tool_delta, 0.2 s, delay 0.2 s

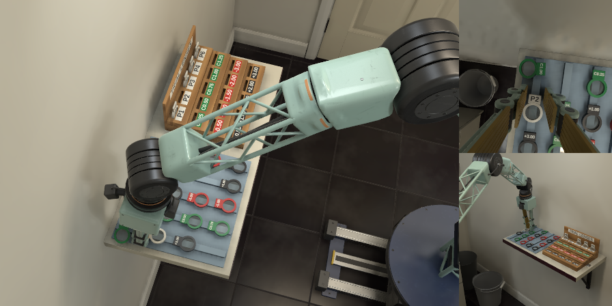R -131 1124 415, -13 99 4, 25 0 97, 34. Base. Camera 1146, 5 87 49, 100 -6 0

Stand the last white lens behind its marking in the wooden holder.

R502500501500481500500 B500500500
